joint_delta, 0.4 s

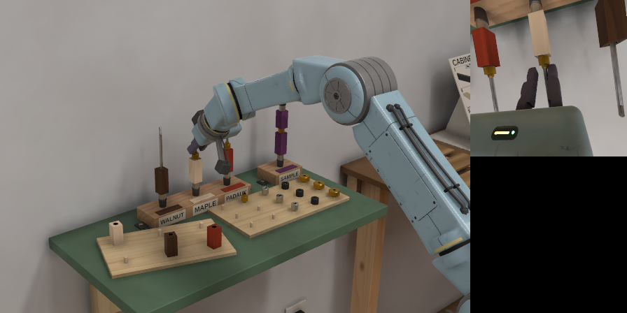R joints 2 45 1 70 -6 26 -8, 816 -10 1027, 68 0 -73, -1 100 0, 18. Torso joints 493. Base. Camera -317 831 1598, 70 -60 -39, -64 -77 1

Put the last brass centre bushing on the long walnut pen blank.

R522456524583511456490500 B500500500
